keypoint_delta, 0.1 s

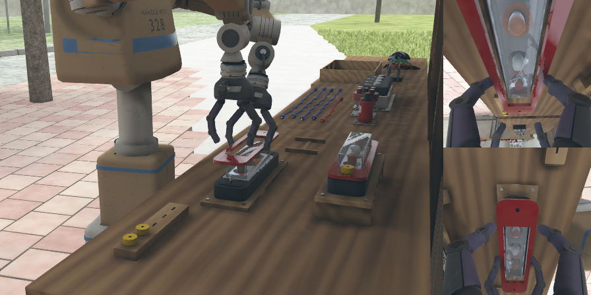R 27 321 1173, 0 100 0, -93 0 36, 66, tips 0 -42 146, 0 41 147. L 69 365 1290, -15 91 -38, 93 0 -36, 78, tips 0 50 146, 0 -45 147. Base. Camera 476, 0 28 96, 100 0 0

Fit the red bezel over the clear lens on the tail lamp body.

R500500500504500498496500502t500500500i500500500 L501505502487500505515500494t500484499i500522498
